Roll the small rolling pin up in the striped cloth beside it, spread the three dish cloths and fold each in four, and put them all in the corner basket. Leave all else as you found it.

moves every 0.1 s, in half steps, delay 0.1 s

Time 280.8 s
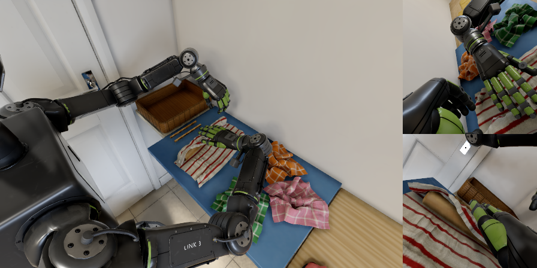C545 R510662387472593525431462562029t555604574i527643597m504653602r482645598l460623585e514628295 L512628414510599514421500561030t515475624i521431625m504430625r488430622l472429609e422607414

R455504536
R457502537
R457504537
R457510535
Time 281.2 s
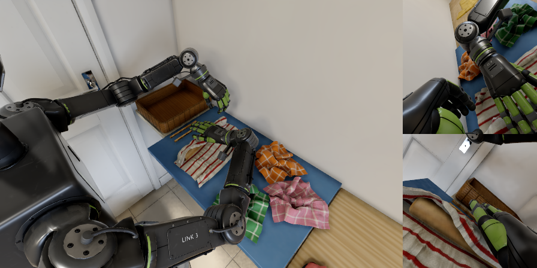C545 R502663394472593525431462562029t555604574i527643597m504653602r482645598l460623585e512629299 L512628414510599514421500561030t515475624i521431625m504430625r488430622l472429609e422607414

R462516534
R471524524
R482530515
R492532506
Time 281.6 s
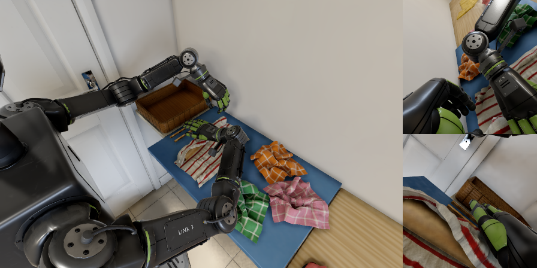C545 R495668401472593525431462562029t555604574i527643597m504653602r482645598l460623585e507630306 L512628415510599514421500561030t515475624i521431625m504430625r488430622l472429609e422607414

R496524499
R499512497
hold
R501508496
